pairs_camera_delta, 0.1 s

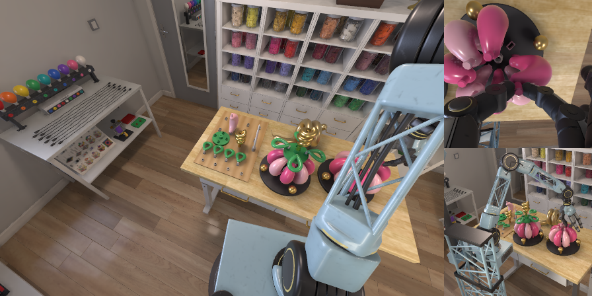R 711 60 742, 8 63 77, 91 27 -31, 6, tips 0 -15 175, 30 95 177, 0 14 177, -30 106 172. Base. Camera 848, 0 -61 -79

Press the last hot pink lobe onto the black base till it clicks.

position x=+0 y=+4 z=+4 rotation rx=+0.0 ry=-0.3 rz=-0.4 grip=-6 thumb thumb_x=+0 thumb_y=+18 thumb_z=-8 index index_x=+0 index_y=+0 index_z=+0 middle middle_x=+0 middle_y=-26 middle_z=-13 ring ring_x=+0 ring_y=+2 ring_z=-1 | base forward=+0 left=+0 turn_left=+0.0
